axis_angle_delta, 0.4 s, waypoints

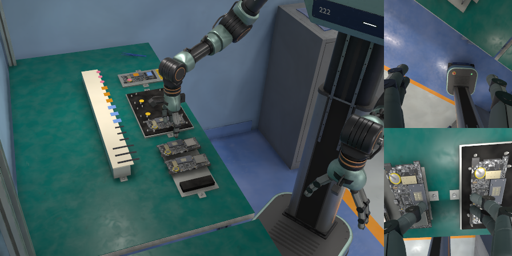R 396 -437 50, 0 0 -100, -51 -86 0, 74, tips 0 -46 146, 12 45 147, -12 45 147. L 514 216 202, 0 0 -100, 0 -100 0, 126, tips 0 75 145, 12 -74 147, -12 -74 147. Base. Camera 1325 376 1004, -62 -48 -61, -64 77 4

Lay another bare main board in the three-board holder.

right position: 8.2 14.3 -0.3; rotation: -0.17 0.08 -0.98 0.9; gripper: 7.4; thumb: 0.0 0.0 0.0; index: 0.0 0.0 0.0; middle: 0.0 0.0 0.0
left position: 0.0 0.1 0.0; rotation: -0.96 -0.27 0.08 0.1
base: 0.0 0.0 0.0
